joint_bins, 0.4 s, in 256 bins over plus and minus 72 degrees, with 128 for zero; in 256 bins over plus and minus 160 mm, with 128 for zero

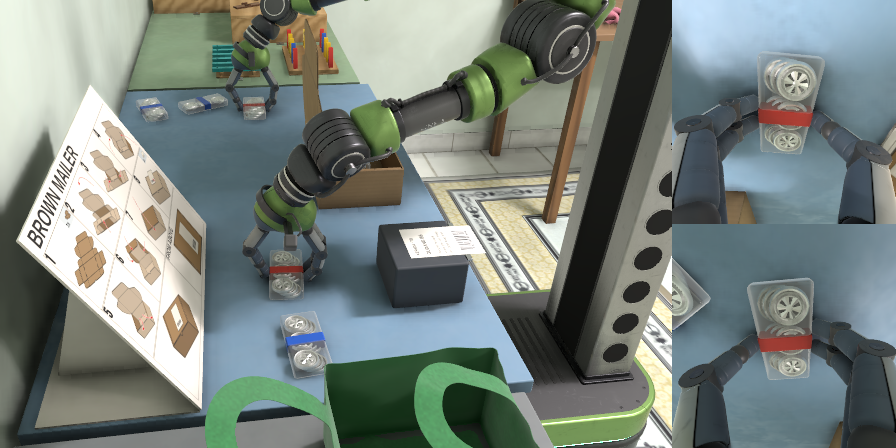R joints 15 37 36 25 -36 151, 705 -340 819, 0 10 -99, -100 -2 0, 48, tips 0 -32 145, 12 34 146, -12 33 147. L joints 15 28 50 25 -43 150, 674 334 818, -1 -11 -99, 100 -7 0, 49, tips 0 35 146, 12 -32 147, -12 -32 147. Torso joints 719. Base. Camera 722 1138 1416, -13 -83 -54, -99 14 2

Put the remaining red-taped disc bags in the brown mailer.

128 122 150 121 114 137 67 128 128 128 128 126 128 128 127 128 128 125 141 124 119 134 66 128 125 128 128 132 128 128 131 127 128 128 128 128
